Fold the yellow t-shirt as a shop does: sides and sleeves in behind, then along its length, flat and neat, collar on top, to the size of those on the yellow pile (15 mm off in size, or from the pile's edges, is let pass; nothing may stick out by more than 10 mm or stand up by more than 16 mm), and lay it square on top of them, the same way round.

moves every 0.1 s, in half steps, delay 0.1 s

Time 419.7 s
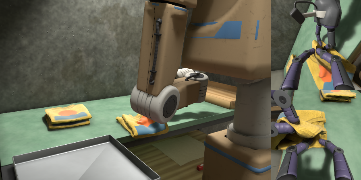C515 R516594496429565472464500593015t500484646i500515647e611517498 L519576484470556577570568477000t500509647i500492648e511545385

R503482498
R508480501
R515478504
R521478505
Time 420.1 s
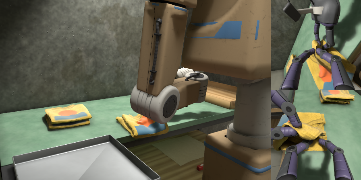C515 R517591496429565473464500593015t500484646i500515647e613516500 L519576484470556577570568477000t500509647i500492648e511545385

R522480503
R521480505
R517484503
R513488501
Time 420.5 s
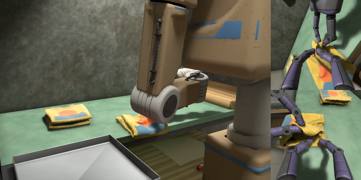C515 R521587497429565473464500593015t500484646i500515647e619515503 L519576484470556577570568477000t500509647i500492648e511545385

hold
hold
hold
R503496500
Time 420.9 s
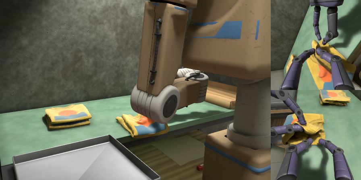C515 R523585498429565472464500593015t500484646i500515647e621515504 L519576484470556577570568477000t500509647i500492648e511545385

R506494505
R510492510
R515490514500502503500
R519488519 L502498499
